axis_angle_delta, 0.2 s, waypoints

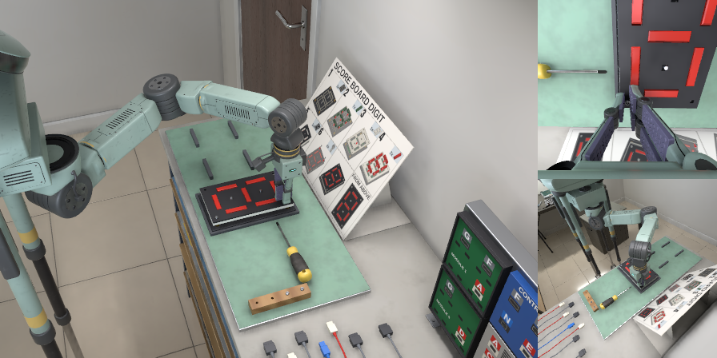R 751 -73 68, 0 0 -100, 0 100 0, 8. Base. Camera 333 -1082 1115, 26 69 -67, 94 -34 0

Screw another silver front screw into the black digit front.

position: 0.1 0.3 0.1; rotation: 0.00 -0.01 -1.00 29.7; gripper: 0.0
base: 0.0 0.0 0.0
